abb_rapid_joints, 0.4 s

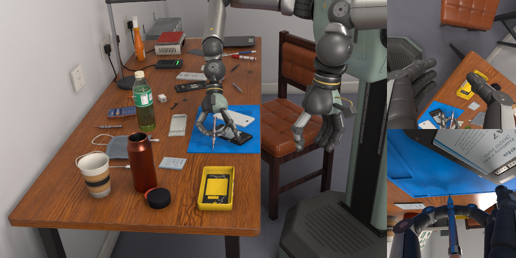R joints 99 55 -123 117 -24 -6 -4, 536 -126 44, 33 54 -77, -85 53 0, 5, tips 0 -13 129, 23 81 144, 0 10 131, -23 81 144. L joints 139 55 -126 125 -76 15 -26, 472 291 216, 18 0 -98, 98 -2 18, 52, tips 0 36 145, 23 -34 146, 0 -34 146, -23 -34 146. Torso joints 629. Base. Camera 1056 971 770, -33 -80 -49, -90 42 -8
T_ROB_R: MoveAbsJ [98.7,54.9,-123.5,116.8,-24.5,-5.9,-3.9], vmax, fine, tool0;
T_ROB_R: g_MoveTo 5.0;
T_ROB_R: Set_thumb [0.0,-13.0,129.1];
T_ROB_R: Set_index [23.0,80.6,144.5];
T_ROB_R: Set_middle [0.0,9.7,130.8];
T_ROB_R: Set_ring [-23.0,81.0,144.3];
T_ROB_L: MoveAbsJ [139.1,55.2,-126.2,125.3,-75.5,15.0,-25.7], vmax, fine, tool0;
T_ROB_L: g_MoveTo 52.5;
T_ROB_L: Set_thumb [0.0,35.9,145.2];
T_ROB_L: Set_index [23.0,-34.2,146.4];
T_ROB_L: Set_middle [0.0,-34.3,146.5];
T_ROB_L: Set_ring [-23.0,-34.5,146.2];
Set_torso [629.1];
Set_base [0.0,0.0,0.0];

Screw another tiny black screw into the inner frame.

T_ROB_R: MoveAbsJ [98.6,54.5,-123.3,116.6,-24.5,-6.0,-3.7], vmax, fine, tool0;
T_ROB_R: g_MoveTo 0.0;
T_ROB_R: Set_thumb [0.0,8.8,112.2];
T_ROB_R: Set_index [23.0,81.5,143.9];
T_ROB_R: Set_middle [0.0,-23.6,98.3];
T_ROB_R: Set_ring [-23.0,81.5,143.9];
T_ROB_L: g_MoveTo 52.3;
T_ROB_L: Set_thumb [0.0,36.0,145.1];
T_ROB_L: Set_index [23.0,-34.3,146.3];
T_ROB_L: Set_middle [0.0,-34.0,146.6];
T_ROB_L: Set_ring [-23.0,-34.3,146.7];
Set_base [0.1,0.0,0.0];
